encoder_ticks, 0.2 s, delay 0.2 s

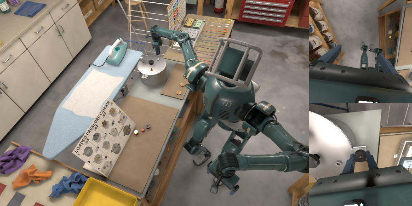R joints 82 127 -103 46 -73 80 152, -108 -782 165, 0 1 -100, -82 -57 0, 33. L joints 138 49 -116 91 -60 102 -142, 440 288 423, 0 0 -100, 0 -100 0, 110. Torso joints 388. Base. Camera 773 409 1409, -33 -51 -79, -76 65 -11
2984,3496,873,2569,1217,2960,3775,33,3624,2610,725,3082,1371,3210,428,110,388,0,0,2048

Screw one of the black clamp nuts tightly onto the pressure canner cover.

2979,3493,867,2565,1229,2957,3964,48,3623,2610,725,3083,1370,3209,428,110,388,0,0,2048
